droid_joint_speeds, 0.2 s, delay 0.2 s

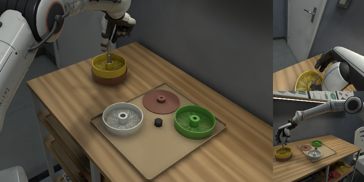R joints -46 55 56 16 37 -23, 591 671 909, -16 20 -97, 68 73 3, 54, tips 21 28 177, 34 103 178, 9 104 178, -14 58 87, -31 55 79. Torso joints 501. Camera 225 -346 1499, 35 71 -61, 91 -42 3

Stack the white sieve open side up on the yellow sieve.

[0.21, -0.55, 0.88, 0.56, -0.17, -0.64, 0.61, 0.000, 0.000, 0.000, 0.000, 0.000, 0.000, 0.000, 0.000, 0.000, 0.001, 0.004, 0.007, 0.003, -0.002, 0.005, 0.000]
